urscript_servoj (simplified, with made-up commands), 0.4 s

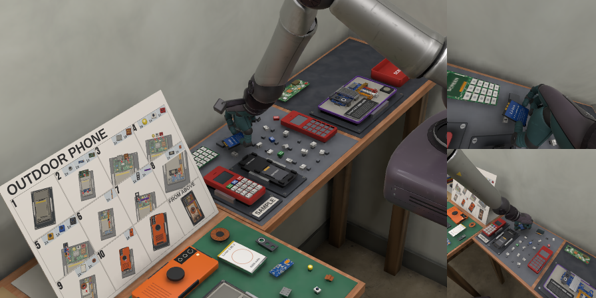R joints -24 57 -22 100 51 -7 -11, 599 22 32, -1 0 -100, 91 -42 -1, 20, tips 17 22 107, 17 70 108, 6 44 66, -10 40 59, -21 40 54. Torso joints 763. Base. Camera -335 1189 1071, 52 -62 -58, -78 -63 -2
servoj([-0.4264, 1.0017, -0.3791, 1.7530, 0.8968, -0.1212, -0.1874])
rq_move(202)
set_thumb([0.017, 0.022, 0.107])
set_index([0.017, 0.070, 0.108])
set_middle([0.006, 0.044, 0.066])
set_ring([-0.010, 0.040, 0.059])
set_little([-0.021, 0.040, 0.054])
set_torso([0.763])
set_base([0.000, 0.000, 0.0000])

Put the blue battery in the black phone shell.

servoj([-1.0260, 1.3165, -0.9949, 1.8265, 1.1429, 0.3317, 0.4016])
rq_move(241)
set_thumb([0.017, 0.028, 0.105])
set_index([0.018, 0.062, 0.105])
set_middle([0.006, 0.044, 0.063])
set_ring([-0.010, 0.041, 0.057])
set_little([-0.021, 0.040, 0.051])
